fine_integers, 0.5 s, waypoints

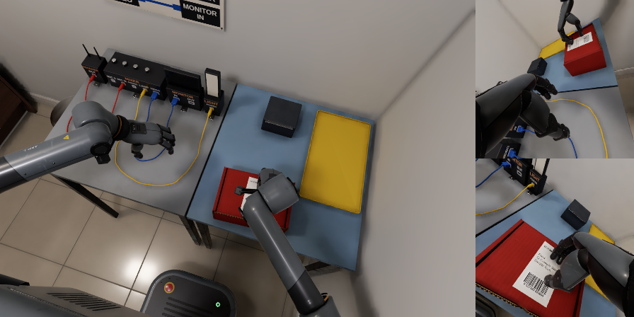R 490 -152 115, -21 5 -98, 98 8 -20, 34, tips 17 21 124, 26 72 124, 6 71 124, -15 73 121. L 500 186 162, 1 0 -100, -55 83 0, 73, tips 17 -2 124, 28 -91 125, 6 -91 125, -17 -92 121. Base. Camera 196 -134 950, 41 9 -91, 30 -95 4
48956,-15175,11500,-20068,-21585,1530,3422,1694,2062,12373,2579,7173,12436,560,7096,12410,-1492,7298,12053,50018,18585,16189,-9028,30007,-37,7291,1687,-178,12369,2759,-9098,12511,560,-9139,12480,-1659,-9161,12133,0,0,0

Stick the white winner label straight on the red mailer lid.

50384,-15177,11182,-20097,-21558,1400,4117,1701,2027,12376,2679,7773,12536,560,7840,12520,-1536,7383,12057,50089,18515,16094,-9031,30022,-34,7338,1694,-218,12364,2723,-9119,12509,560,-9157,12481,-1625,-9182,12131,-8,-2,3
